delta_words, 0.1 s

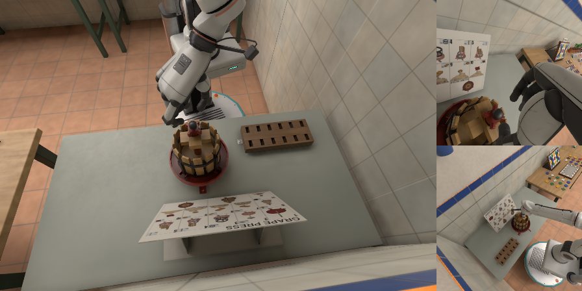R -82 481 360, -1 100 1, -74 0 -67, 31, tips 22 29 161, 22 102 161, 9 61 101, -14 57 88, -31 56 80. Base. Camera 806, 0 88 48, 100 0 0

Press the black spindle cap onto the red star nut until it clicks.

R left 2 up 35 away 25 tipaway 0 open 13t499490515i499507515m500500504r500500504l500500504 B500500500
